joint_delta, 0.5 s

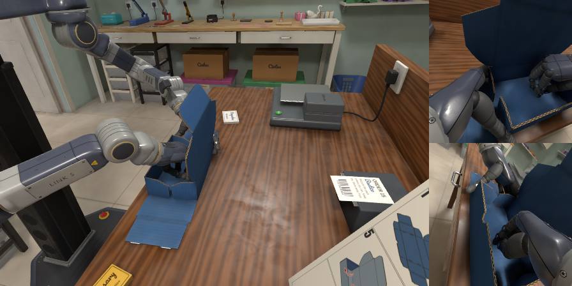R joints 44 48 -83 97 62 -56 -20, 474 -24 15, 8 13 -99, 46 87 15, 0, tips 12 46 120, 22 43 123, 3 49 123, -13 51 122, -27 53 109. L joints 72 51 -104 105 56 -34 51, 474 86 25, -1 -71 -71, -100 0 1, 96, tips 9 31 112, 19 -128 109, 4 -117 120, -12 -116 117, -27 -106 101. Torso joints 480. Base. Camera 707 -505 448, -22 81 -54, 97 23 -4

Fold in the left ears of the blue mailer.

R499492492487500503492500t505522489i498492496m501495498r500501500l500501500 L488504508497490500517500t505499499i502504502m500503500r500500499l498492494
